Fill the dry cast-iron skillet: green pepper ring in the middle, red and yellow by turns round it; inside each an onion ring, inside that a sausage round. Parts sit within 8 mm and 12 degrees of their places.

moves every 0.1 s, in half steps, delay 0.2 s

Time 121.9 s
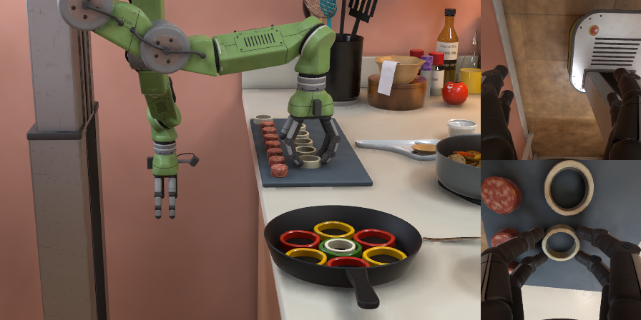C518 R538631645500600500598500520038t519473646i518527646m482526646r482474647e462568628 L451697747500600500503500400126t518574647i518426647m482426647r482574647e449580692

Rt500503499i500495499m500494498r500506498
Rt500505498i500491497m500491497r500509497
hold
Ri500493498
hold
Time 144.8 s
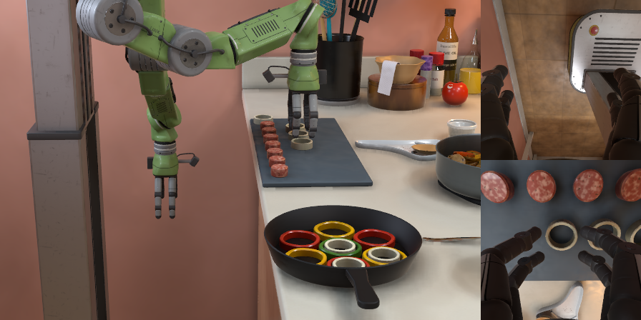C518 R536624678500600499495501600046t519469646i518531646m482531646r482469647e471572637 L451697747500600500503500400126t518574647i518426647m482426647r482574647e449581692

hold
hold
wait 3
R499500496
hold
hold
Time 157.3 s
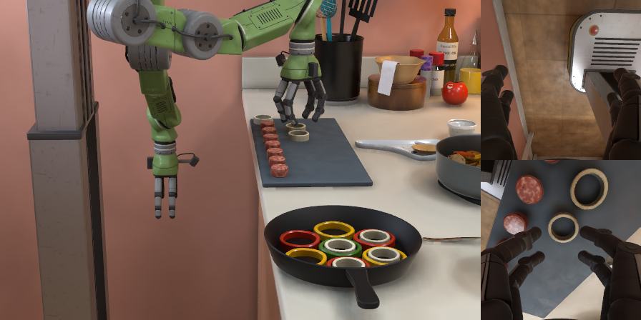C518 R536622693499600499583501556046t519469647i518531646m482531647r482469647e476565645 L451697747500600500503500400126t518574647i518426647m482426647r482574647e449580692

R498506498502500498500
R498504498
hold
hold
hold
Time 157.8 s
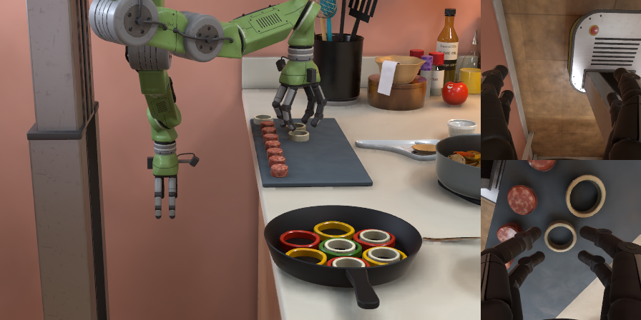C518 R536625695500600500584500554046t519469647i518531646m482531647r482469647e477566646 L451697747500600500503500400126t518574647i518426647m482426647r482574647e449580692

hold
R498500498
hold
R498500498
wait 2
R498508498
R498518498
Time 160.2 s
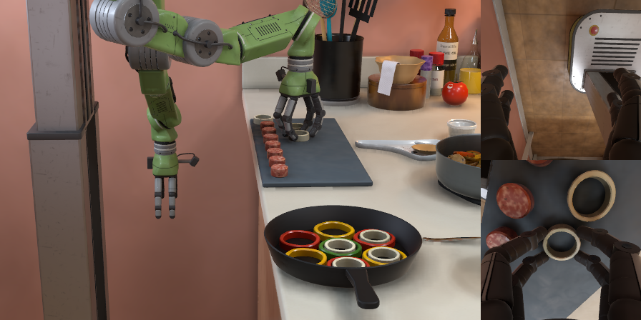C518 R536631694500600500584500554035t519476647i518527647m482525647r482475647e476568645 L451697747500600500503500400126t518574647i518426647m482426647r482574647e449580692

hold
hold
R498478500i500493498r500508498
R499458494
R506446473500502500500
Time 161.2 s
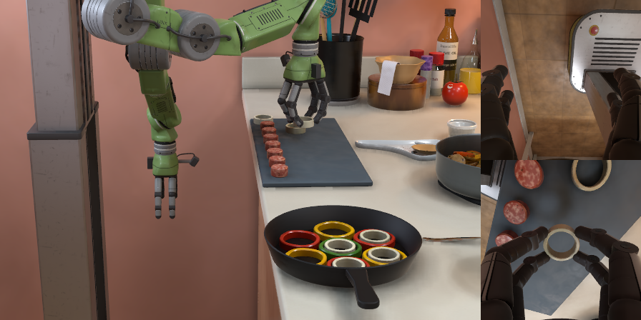C518 R538619684500600501586499551032t519477646i518525646m482523646r482477646e474564641 L451697747500600500503500400126t518574647i518426647m482426647r482574647e449580692

R517500387498510500500e485506468
R515500387498512500500e486506472
R513500388498512500500e489506475
R511498388498510500500e493506478
R509500387498510500500e495506478 Le500500498
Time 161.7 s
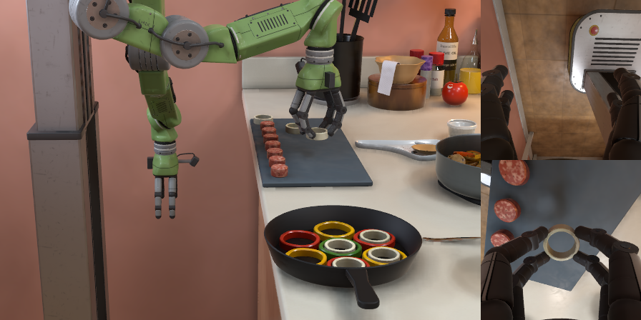C518 R543619655500600501590500543032t519477646i518525646m482523646r482477646e470566632 L451697747500600500503500400126t518574647i518426647m482426647r482574647e449581692

R507500387498510500500e498506481 Le500498500
R505500386498510500500
R503498386498510500500
R499500387498510500500
R497500387498512500500
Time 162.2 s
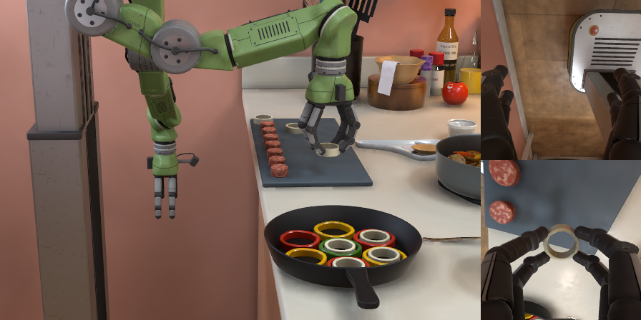C518 R545619626500600501594500535032t519477646i518525646m482523646r482477646e469568626 L451697746500600500503500400126t518574647i518426647m482426647r482574647e449581692

R497498388498512500500
R495498388498510500500
R493498388498510500500
R491498387498510500500
R489498387498510500500
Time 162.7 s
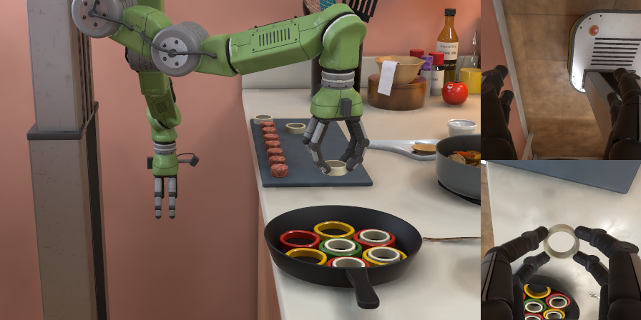C518 R545619596500600501597500525031t519477646i518525646m482523646r482477646e473568620 L451697746500600500503500400126t518574647i518426647m482426647r482574647e449581692

R486500388498510500500
R485500394498512500500
R487502405498510500500
R488506426496508501500
R491510449496506501500
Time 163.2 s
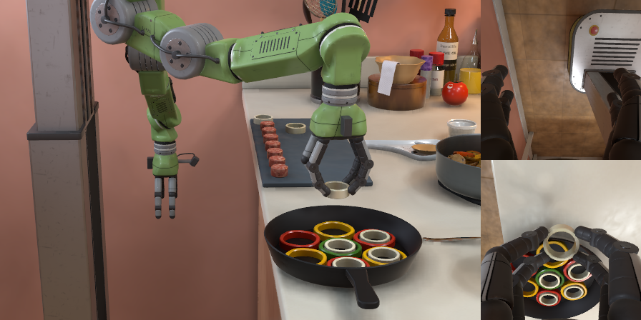C518 R542619567500600501599500516031t519477646i518525646m482523646r482477646e479567609 L451697746500600500503500400126t518574647i518426647m482426647r482574647e449581692

R495510476498504500500
R497508493
hold
R499500504
hold
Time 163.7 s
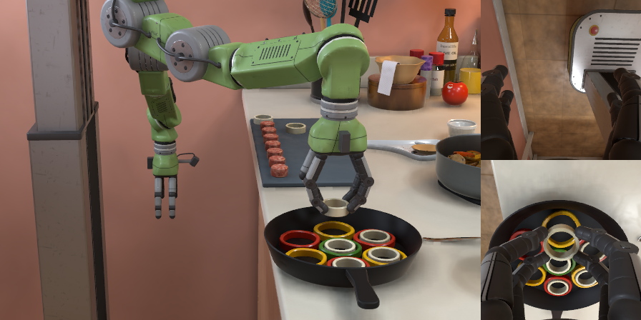C518 R540622555500600500599500511031t519477646i518525646m482523646r482477646e481567604 L451697746500600500503500400126t518574647i518426647m482426647r482574647e449581692

hold
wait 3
R497498503
hold
hold
hold
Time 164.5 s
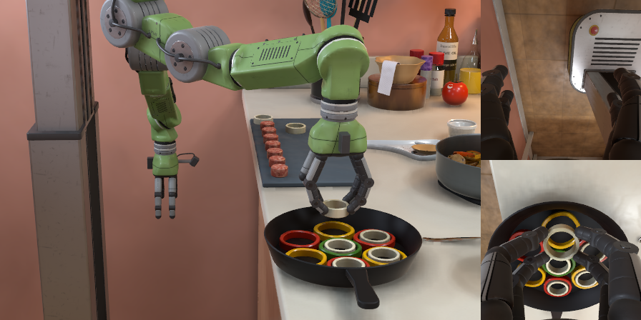C518 R540622555500600500599500511031t519477646i518525646m482523646r482477646e481567604 L451697746500600500503500400126t518574647i518426647m482426647r482574647e449581692

R500510502
R498524502
R498528502
R498526502
R500520502
R498514502
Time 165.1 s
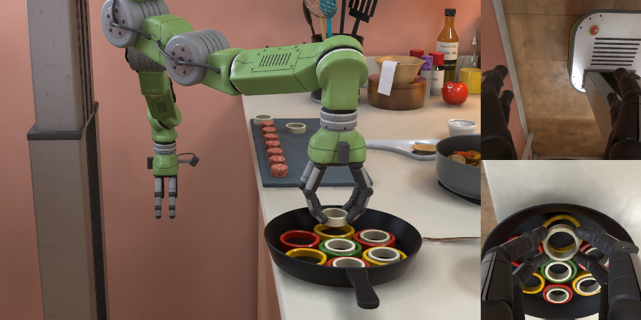C518 R540627555500600500599500511031t519477646i518525646m482523646r482477646e481569604 L451697746500600500503500400126t518574647i518426647m482426647r482574647e449581692

R500506502
Rt500504499i500495499m500495499r500505499
R497500503t500501500i500498500m500498500r500502500
Rt500499500i500501500m500501500r500499500
Rt500499500i500501500m500501500r500499500
Rt500498500i500502500m500502500r500498500
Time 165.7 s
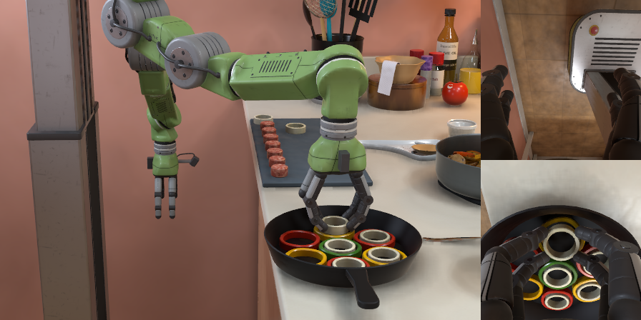C518 R540630555500600500599500511032t519477647i518525646m482524646r482477646e481570604 L451697746500600500503500400126t518574647i518426647m482426647r482574647e449581692

Rt500498500i500502500m500502500r500498500
Rt500494500i500505500m500505500r500495500
hold
Ri500502500r500496500
hold
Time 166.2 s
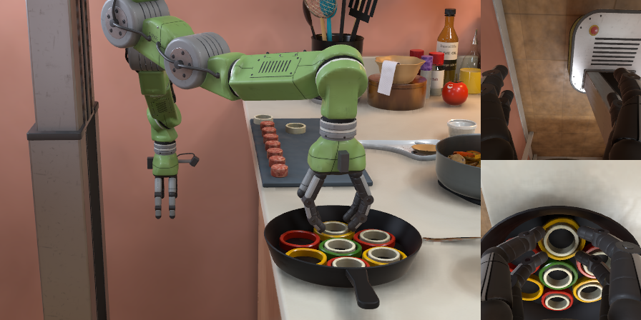C518 R540630555500600500599500511039t519473647i518528647m482527647r482474647e481570604 L451697746500600500503500400126t518574647i518426647m482426647r482574647e449581692

hold
hold
R498478502
R500456508t499499500i500501500m500501500r500499500
R506446538498498500500
R510452572500496500500
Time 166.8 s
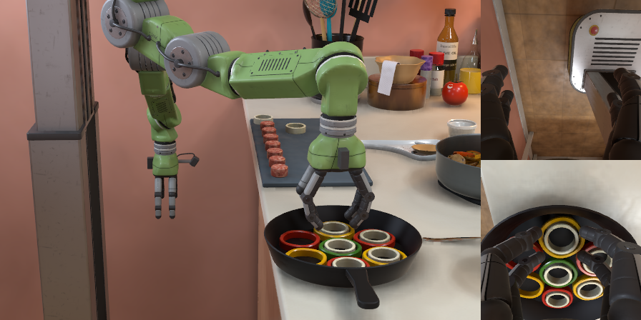C518 R540627555500600500599500512045t519470647i518531647m482530647r482470647e481570604 L451697746500600500503500400126t518574647i518426647m482426647r482574647e449581692

R514466600500494500500
R516482612500492500500
R514496618502490500500
R512500618502490500500
R512500620502490500500
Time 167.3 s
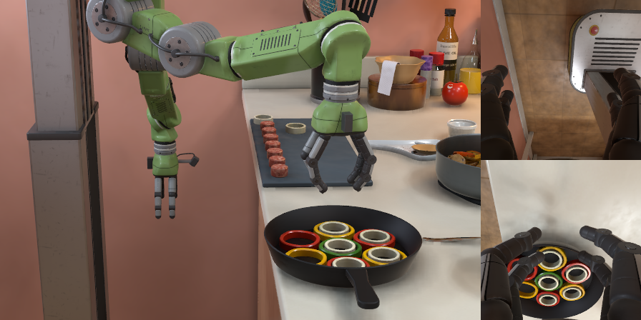C518 R544619576500600499599500516047t518469647i518531647m482531647r482469647e477567613 L451697747500600500503500400126t518574647i518426647m482426647r482574647e449581692

R510500619502490500500
R506500620502490500500
R504500620502490500500
R502500619502490498500
R502500619502490498500
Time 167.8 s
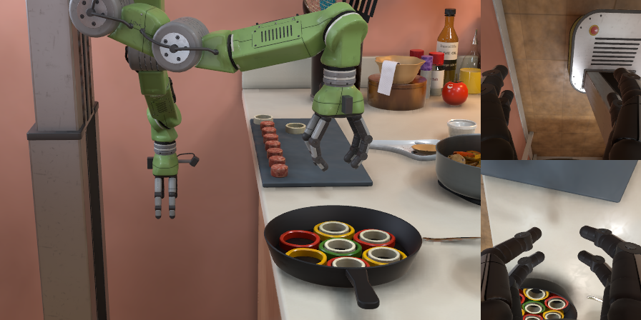C518 R547619607500600499597500525047t518469647i518531647m482531647r482469647e472566622 L451697746500600500503500400126t518574647i518426647m482426647r482574647e449581692

R497500620502490500500
R495502620502490500500
R493500620502490500500
R491500619502490500500
R489500619502490500500
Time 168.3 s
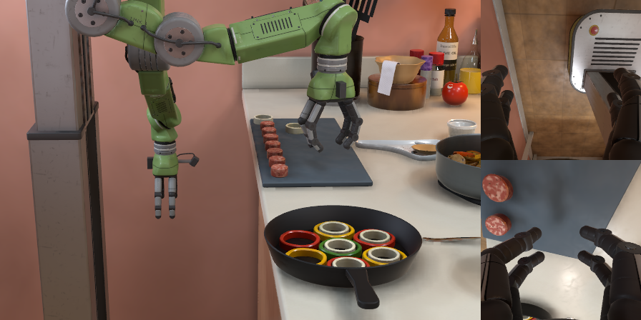C518 R547619637500600499594500534047t518469647i518531647m482531647r482469647e470564628 L451697747500600500503500400126t518574647i518426647m482426647r482574647e449581692

R488500618502490500500
R486500618502490500500
R482500617502490498500
R480500616502490498500
R478498616502490500500
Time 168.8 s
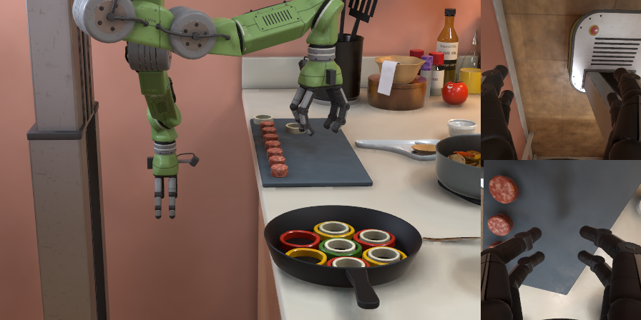C518 R544619668500600499591501542047t518469647i518531647m482531647r482469647e474562635 L451697747500600500503500400126t518574647i518426647m482426647r482574647e449581692

R476498616502490500500
R474500613502490500500
R473504609502490500500
R474510599502490500500
R480520571502492498500
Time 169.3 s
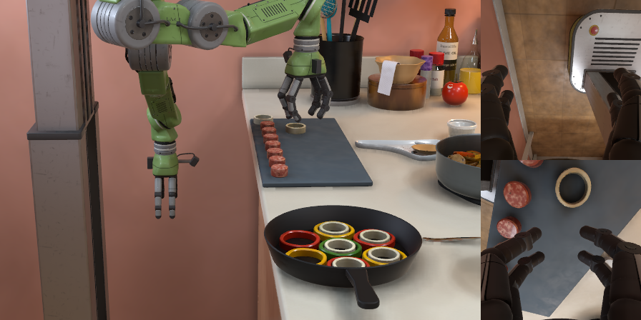C518 R538619697500600499587501550047t518469647i518531647m482531647r482469647e479560647 L451697747500600500503500400126t518574647i518426647m482426647r482574647e449581692

R486526542502494498500
R494522517
R497512503
R498506498
hold
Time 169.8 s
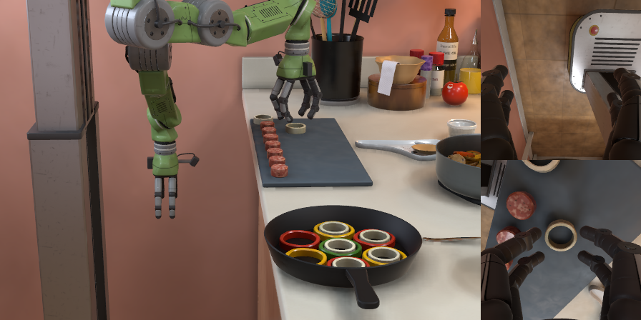C518 R535624711500600499584500554047t518469647i518531647m482531647r482469647e481560656 L451697747500600500503500400126t518574647i518426647m482426647r482574647e449581692

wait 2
R498500500
hold
R498508500
R500516500
R500520498
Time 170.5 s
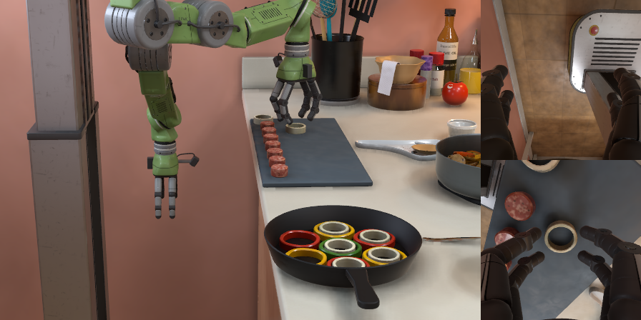C518 R535625711500600500584500554047t518469647i518531647m482531647r482469647e481560656 L451697747500600500503500400126t518574647i518426647m482426647r482574647e449581692

R498518498
R498514500
R498512500
R498506500
hold
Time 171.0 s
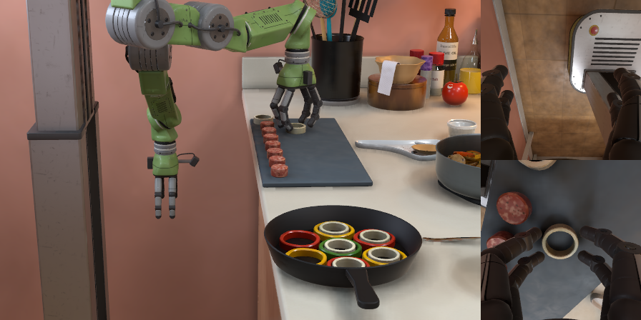C518 R535630711500600500584500554047t518469647i518531647m482531647r482469647e482562656 L451697747500600500503500400126t518574647i518426647m482426647r482574647e449581692

hold
R498500498t500503500i500497500m500497500r500503500
Rt500505500i500495500m500495500r500505500
Rt500505500m500495500r500505500
Rt500505500i500495500m500495500r500505500
Rt500505500i500495500m500495500r500505500
